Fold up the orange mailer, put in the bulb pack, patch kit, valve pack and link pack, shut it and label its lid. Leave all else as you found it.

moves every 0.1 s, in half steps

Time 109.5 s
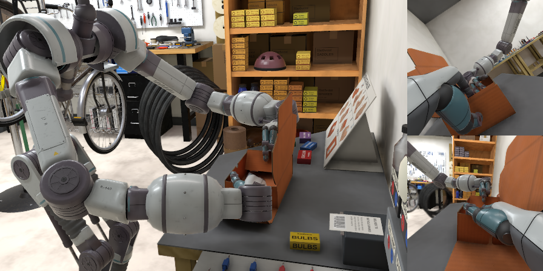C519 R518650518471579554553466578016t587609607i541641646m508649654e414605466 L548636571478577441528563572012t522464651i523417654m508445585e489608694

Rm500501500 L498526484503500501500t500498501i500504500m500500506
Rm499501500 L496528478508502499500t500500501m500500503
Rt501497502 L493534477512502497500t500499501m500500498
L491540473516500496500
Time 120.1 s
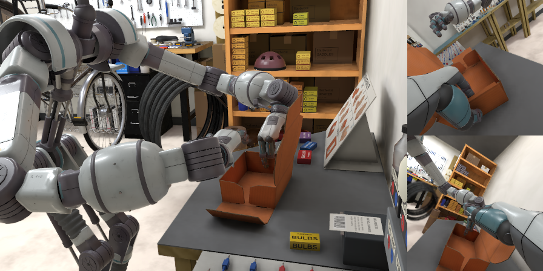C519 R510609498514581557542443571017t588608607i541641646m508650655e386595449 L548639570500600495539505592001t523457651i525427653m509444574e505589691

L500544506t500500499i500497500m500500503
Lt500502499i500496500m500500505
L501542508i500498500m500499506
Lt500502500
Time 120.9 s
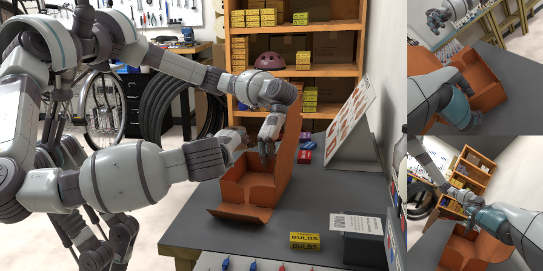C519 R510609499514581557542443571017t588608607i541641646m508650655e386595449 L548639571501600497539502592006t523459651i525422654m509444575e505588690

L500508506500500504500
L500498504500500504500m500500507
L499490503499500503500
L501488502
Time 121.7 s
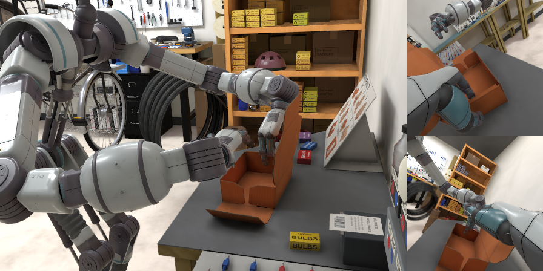C519 R510609498514581557542443571017t588608607i541641646m508650655e386595449 L548636572498600496539505592010t523462652i524419654m509445585e505588692

Lm500501505
Lt499502500
R500502500 L498502501t499501500m500500503
L496500501i499499500
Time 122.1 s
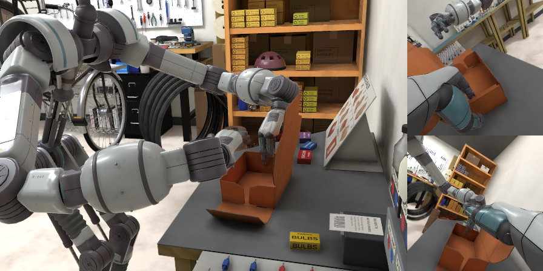C519 R510610498514581557542443571017t588608607i541641646m508650655e386595449 L548636572498600496539505592014t522467653i523417655m509446592e505588691

hold
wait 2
Rt501499501
Rt507481514i496498503m499482504
Rt497441536i489494505m498438496
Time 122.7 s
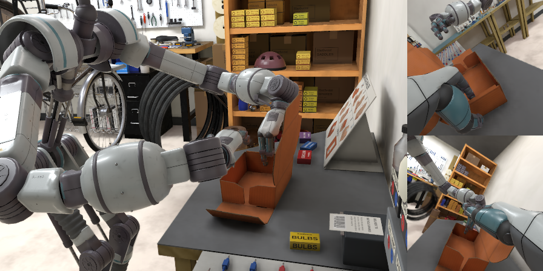C519 R510610498514581557542443571018t589607607i541641646m508649655e386595449 L547635572498600496539505592016t521467653i523416655m509446593e505588692

Rt462405546i487489507m500411462
Rt429400531i486489505m501430442
Rt442434512i491494502m503467449
Rt464467498i494497501m501493472
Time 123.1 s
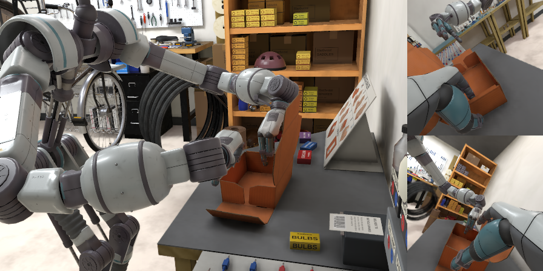C519 R510610498514581557542443571067t545507656i525631653m508557612e386595449 L547636572498600496539505592016t521467653i523416655m509446593e505588692

Rt486487496i498500500
Rm500499494
hold
R499502498t499505501i500497501 L500488500496500501500t500497500i500503500
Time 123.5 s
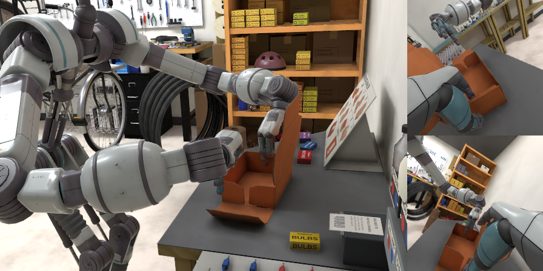C519 R510610498514581557542443571086t522486652i522630653m508554594e386595449 L547636572498600496539505592016t521467653i523416655m509446593e505588692

R500506494t500509502i500494502 L497452497489500504500t500495499i500504499
R499508492499500498500t500512502i499491502 L494428491485496506500i501504499m500500499e501486514
R498510490t500512501i500490501 L489434478491488504500t500504500i500496500e504482511
R496510491501498497500i500489500 L486460471499478503500t500514501i499486501m499500500
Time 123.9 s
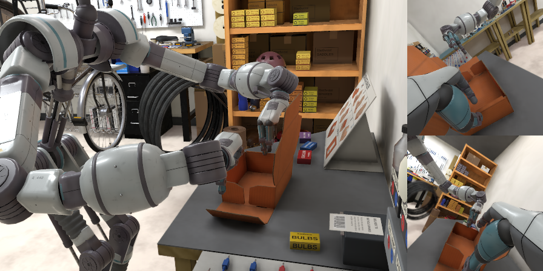C519 R510611497515581556542443571070t521497653i521620655m508554593e385595449 L546624570495599488536512593011t521464653i523419654m509446592e505585694

R497510488501498497500i500490500 L486482471503470501500t500518501i498483501m500500501
R497512488i500490500 L488496477504466500500t500514500i498487500
R498510490499500498500t500500498i500490500 L488502481506464500500
R498510490499500496500t500504499i500489500 L488502481506464500500
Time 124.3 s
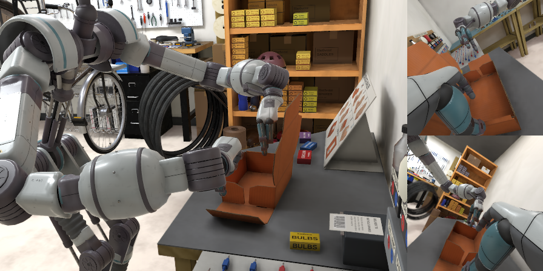C519 R510613495515581557540442571058t522502654i522607655m508554593e385596449 L544622564497600491514509599036t521481653i521402655m509446593e505584695

R498510490t500508500i500489500 L490502480506464500500
R500510489499500498500t500510500i500489500 L492502480504462500500
R500510489t500511500i501489500 L490502480506462500500
R500510489499500498500t500510500i501489500 L490504480506464500500
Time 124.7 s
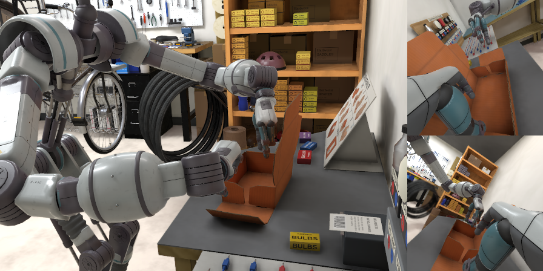C519 R510615493517581557539442571041t522513654i522593655m508554593e384597449 L542623561499600495488505599038t521482653i521402655m509446593e505585695

R497510488t500510500i501489500 L491504482506468500500
R497510488499498498500t500510500i500494500 L491508484504468499500
R498510490499498498500t500510500i500494500 L491510484504468499500e501508487
R499510492500500496500t499511500 L493524481504466499500
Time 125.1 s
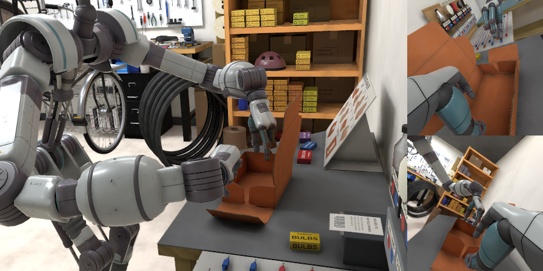C519 R509617491517581557538441572024t522525654i523584655m508554593e384597450 L540624557500600498466501594038t521482653i521402655m509446593e505587693

R498510490t500511500 L495544483504464500500
R497510488499500498500t500506498i501492498m500500499 L494566485503464501500
R497510488499498498500t500501500i500499500m500501500 L497574486502466499500
R498510490t500502500 L498574490499472498500
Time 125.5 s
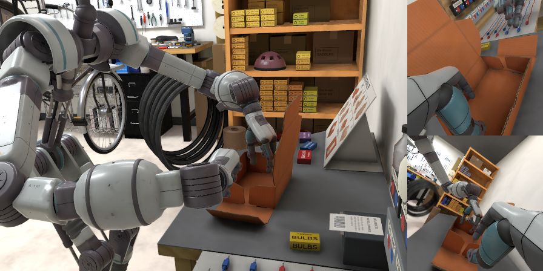C519 R509618489519580556537441572011t522534653i523578654m508554592e384598450 L539633555499600500446499584038t521482653i521402655m509446593e503594688

R498510490499500498500t501507499i501495499m500500499 L500564494499482498500
R498508490499500498500t500502500i500502500m500500501 L501552497
R498508490499500498500i500502500 L499542498502496499500e492512497
R498510490499500498500m500500501 L500534500
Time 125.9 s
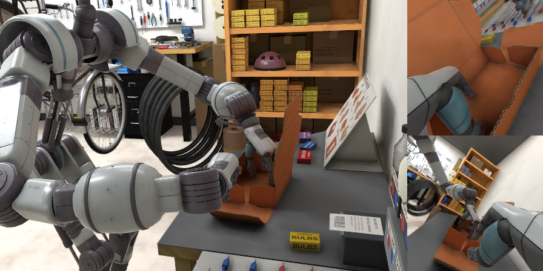C519 R508620486520580556535440572010t522537653i524579654m508554593e383598451 L540644553500600499437501578037t521482653i521403654m509446593e500599687

R499512487499500498500 L499534503503500501500
R504514488501498497500
R506512487501498497500
R504510488 Lt502500501i501498501
